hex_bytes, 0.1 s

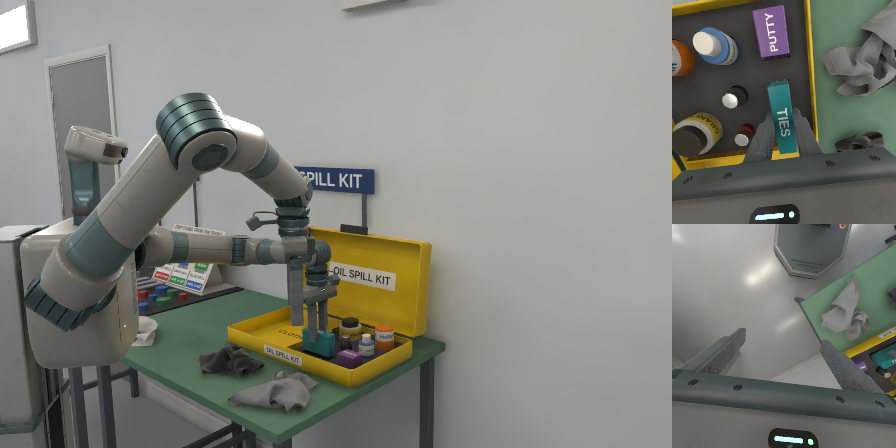R -94 375 1162, 0 100 0, -14 0 99, 128. L -63 607 1608, 0 100 0, -66 0 -75, 29. Base. Camera 697, 0 16 99, 100 1 0

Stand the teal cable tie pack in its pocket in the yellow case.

8008008008008008000007F8805815800800800D1E800800800
